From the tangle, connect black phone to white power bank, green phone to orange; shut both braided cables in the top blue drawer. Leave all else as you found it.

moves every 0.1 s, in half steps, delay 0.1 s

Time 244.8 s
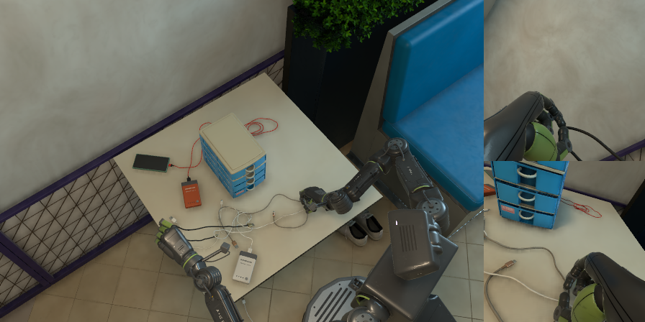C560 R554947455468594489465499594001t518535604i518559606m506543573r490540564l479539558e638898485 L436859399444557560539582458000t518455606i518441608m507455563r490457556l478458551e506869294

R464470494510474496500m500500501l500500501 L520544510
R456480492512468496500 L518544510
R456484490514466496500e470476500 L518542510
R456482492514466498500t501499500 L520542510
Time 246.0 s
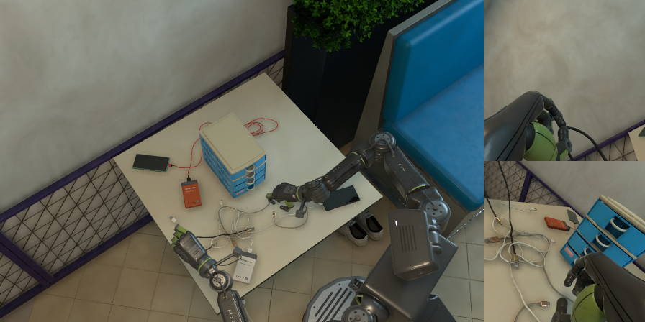C560 R528936451482598497414486549009t518530606i518564608m506543574r490541566l479539559e622886484 L444881403444557560539582458000t518455606i518441608m507455563r490457556l478458551e507884293

R458482492514466496500e470476490
R458482490512466498500e470480488
R458484490512466498500e468480486
R456484492512466496500e466478484
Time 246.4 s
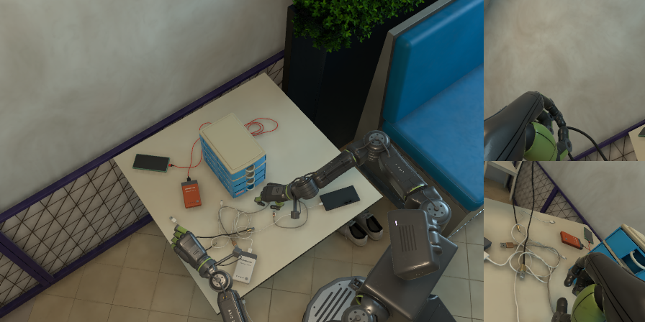C560 R517932449485599503403485521009t518530606i518564608m506543574r490541566l479539559e615880482 L444881403444557560539582458000t518455606i518441608m507455563r490457556l478458551e507883293

R460484492512468496500e464480482
R476488494508480500500e476484488
R494494498e494494496
Re500502500
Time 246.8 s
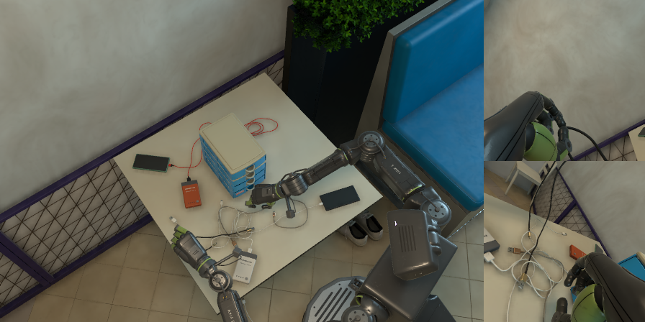C560 R509930448487599507401487502009t518530606i518564608m506543574r490541566l479539559e608876479 L444881403444557560540582458000t518455606i518441608m507455563r490457556l478458551e507884293

hold
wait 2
L502498500
hold
hold
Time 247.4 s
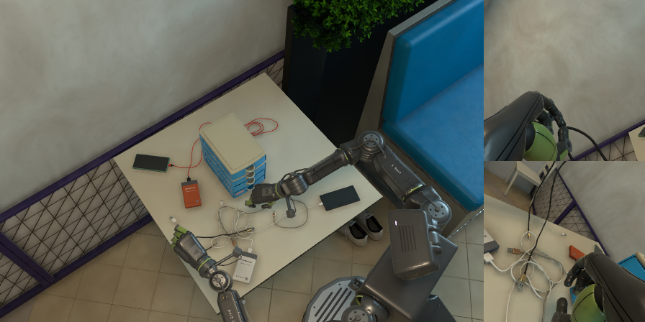C560 R509930448486599507401486502009t518530606i518564608m506543574r490541566l479539559e608876479 L444881403444557560539582458000t518455606i518441608m507455563r490457556l478458551e507884293

R484508496488508498500i500499500
R464520492476514494500t500503499i500497499m500500499
R454526488470516494500t500501500i500499500m500501500
R454524490470518496500
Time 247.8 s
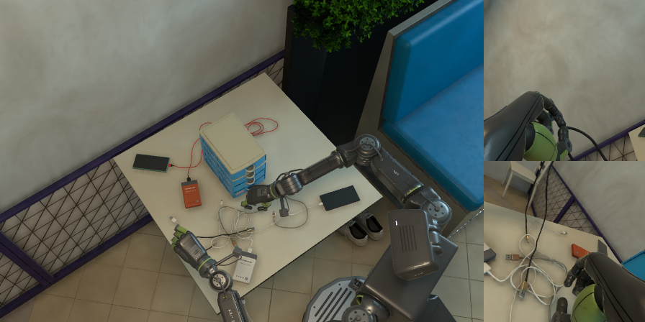C560 R504933446489599497401490510007t518531606i518563608m506543574r490541566l479539559e605878476 L444881403444557560539582458000t518455606i518441608m507455563r490457556l478458551e507884293

R456522490470518496500m500500501
R458524490472516494500
R464528492476514496500
R472530494482512498500
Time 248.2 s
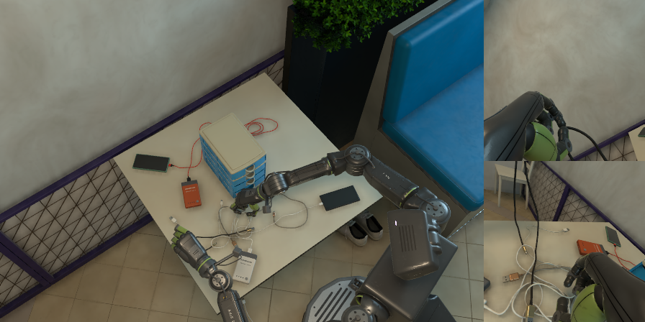C560 R496937444492597479403497522007t518531606i518563608m506543574r490541566l479539559e597884470 L444881403444557560539582458000t518455606i518441608m507455563r490457556l478458551e507884293

R484536498490506500500
R494536500496502500500
R500522500
hold
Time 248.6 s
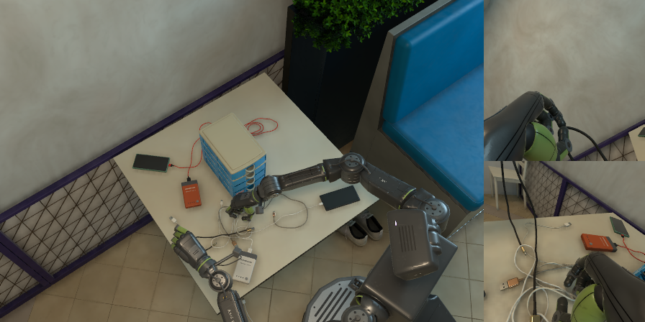C560 R491945443492595471404500528007t518531606i518563608m506543575r490541566l479539559e593890465 L444881403444557560539582458000t518455606i518441608m507455563r490457556l478458551e507884293

L504498500
hold
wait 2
R504498502
hold
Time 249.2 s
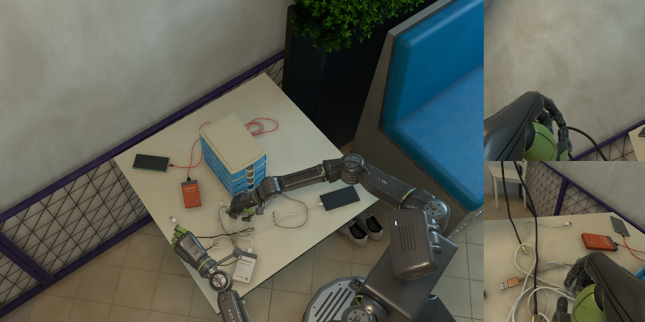C560 R491946442492595471404500528007t518531606i518563608m506543575r490541566l479539559e593891465 L444881403444557560539582458000t518455606i518441608m507455563r490457556l478458551e507884293

hold
hold
R500506500
R498518502
R496524502
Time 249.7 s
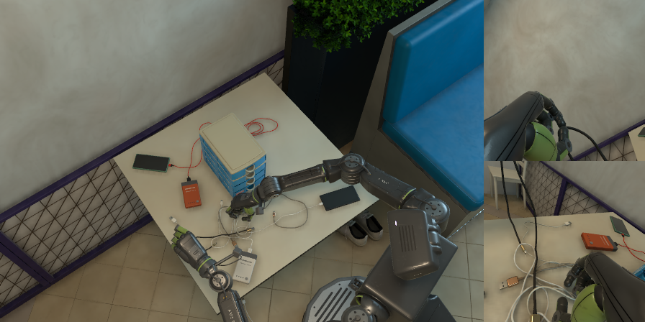C560 R491947443492595471404500528007t518531606i518563608m506543575r490541566l479539559e593891465 L444881403444557560539582458000t518455606i518441608m507455563r490457556l478458551e507884293

R496520502
R498510502
hold
R502498500
